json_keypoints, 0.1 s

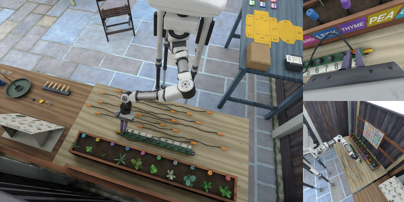R 806 -207 78, 65 1 -76, -2 -100 -3, 12. Base. Camera 1146 114 1151, -48 -16 -86, -29 96 -2
{"arm": {"points": [727.9, -207.8, 168.7, 806.6, -190.3, 78.4, 806.0, -222.7, 77.4]}, "base": [0.0, 0.0, 0.000]}

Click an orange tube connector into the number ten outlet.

{"arm": {"points": [728.8, -207.5, 158.3, 805.7, -196.1, 66.3, 805.3, -216.2, 65.7]}, "base": [0.1, 0.1, 0.000]}
